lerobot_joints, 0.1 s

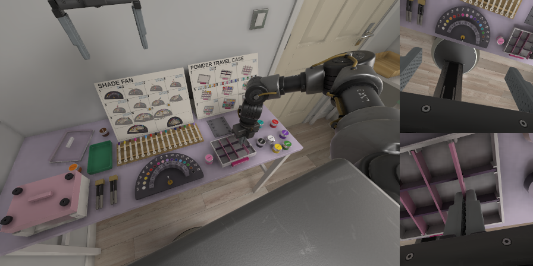R joints 86 54 -114 106 -66 -7 -38, 435 -395 53, -6 0 -100, -4 -100 0, 2. L joints 152 -13 -141 73 -32 75 -171, 513 -8 530, 0 0 -100, 0 -100 0, 110. Torso joints 766. Base. Camera 119 -31 675, 57 -25 -78, -41 -91 0
{"right_j1.pos": 86.1, "right_j2.pos": 54.4, "right_j3.pos": -113.9, "right_j4.pos": 105.7, "right_j5.pos": -66.4, "right_j6.pos": -6.8, "right_j7.pos": -37.7, "right_grip.pos": 2, "left_j1.pos": 151.9, "left_j2.pos": -13.0, "left_j3.pos": -141.0, "left_j4.pos": 73.3, "left_j5.pos": -32.4, "left_j6.pos": 74.6, "left_j7.pos": -171.4, "left_grip.pos": 100, "t1.pos": 765.7, "forward.pos": 0.0, "left.pos": 0.0, "turn_left.pos": 0.0}

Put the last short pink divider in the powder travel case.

{"right_j1.pos": 85.8, "right_j2.pos": 54.2, "right_j3.pos": -113.9, "right_j4.pos": 105.1, "right_j5.pos": -66.1, "right_j6.pos": -6.8, "right_j7.pos": -38.0, "right_grip.pos": 0, "left_j1.pos": 151.9, "left_j2.pos": -13.0, "left_j3.pos": -141.0, "left_j4.pos": 73.4, "left_j5.pos": -32.4, "left_j6.pos": 74.6, "left_j7.pos": -171.3, "left_grip.pos": 100, "t1.pos": 765.7, "forward.pos": 0.1, "left.pos": 0.0, "turn_left.pos": 0.0}
